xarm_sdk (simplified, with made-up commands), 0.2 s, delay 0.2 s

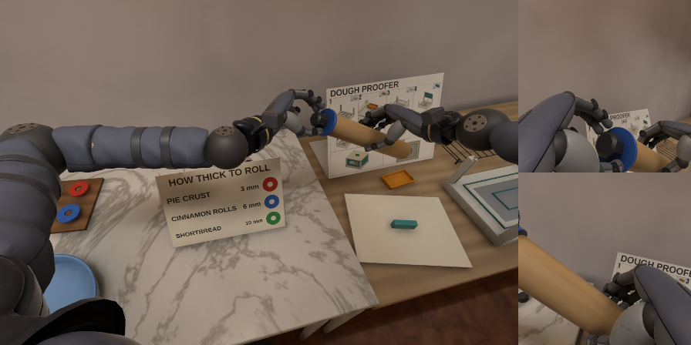R 649 -80 239, -1 53 -85, 88 41 25, 41, tips 15 18 124, 21 74 125, 4 74 125, -12 75 122, -27 72 109. L 574 44 321, 45 -75 -47, -87 -25 -43, 41, tips 15 -19 125, 24 -75 125, 7 -75 125, -10 -41 60, -22 -40 55. Base. Camera 124 24 659, 61 20 -77, 31 -95 0
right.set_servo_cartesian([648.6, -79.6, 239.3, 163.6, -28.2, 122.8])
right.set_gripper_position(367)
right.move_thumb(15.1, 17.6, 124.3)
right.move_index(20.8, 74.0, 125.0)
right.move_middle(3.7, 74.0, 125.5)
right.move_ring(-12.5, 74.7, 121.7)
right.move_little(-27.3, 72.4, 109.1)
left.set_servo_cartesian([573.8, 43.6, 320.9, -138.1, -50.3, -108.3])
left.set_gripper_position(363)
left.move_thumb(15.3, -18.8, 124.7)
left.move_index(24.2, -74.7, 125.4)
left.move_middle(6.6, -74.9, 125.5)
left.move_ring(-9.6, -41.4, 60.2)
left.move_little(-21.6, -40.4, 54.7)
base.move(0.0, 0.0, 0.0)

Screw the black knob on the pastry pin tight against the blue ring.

right.set_servo_cartesian([648.6, -80.1, 240.7, 163.6, -28.2, 122.8])
right.set_gripper_position(235)
right.move_thumb(16.3, 60.7, 108.3)
right.move_index(19.7, 52.0, 119.0)
right.move_middle(4.2, 61.3, 122.2)
right.move_ring(-12.5, 68.5, 120.1)
right.move_little(-26.7, 70.2, 109.4)
left.set_servo_cartesian([573.3, 43.6, 320.6, -208.2, -56.5, -26.1])
left.set_gripper_position(269)
left.move_thumb(15.4, -24.4, 124.7)
left.move_index(23.2, -69.9, 125.4)
left.move_middle(6.6, -69.9, 125.5)
left.move_ring(-9.5, -39.9, 66.0)
left.move_little(-21.5, -38.6, 60.1)
